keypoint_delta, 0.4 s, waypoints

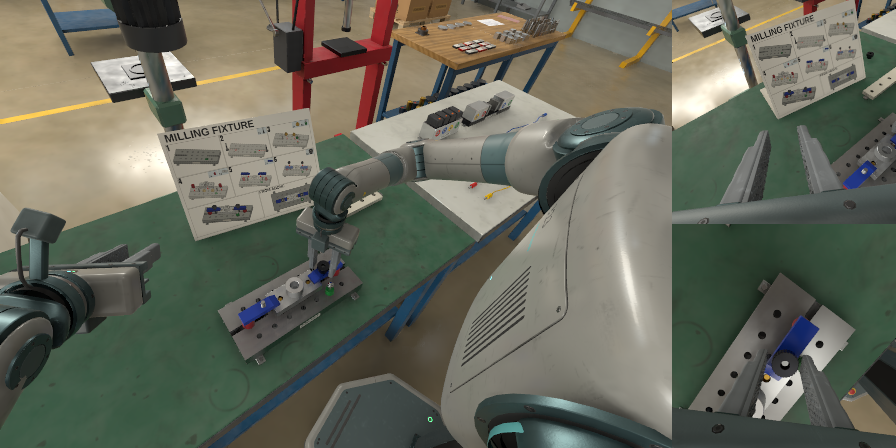R 34 651 429, 0 100 1, 91 0 -42, 42. L -264 417 280, -9 61 78, 99 0 12, 35. Camera 1603, 8 75 66, 99 -10 0

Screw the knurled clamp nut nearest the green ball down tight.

R500500501494500470506499528 L500500500
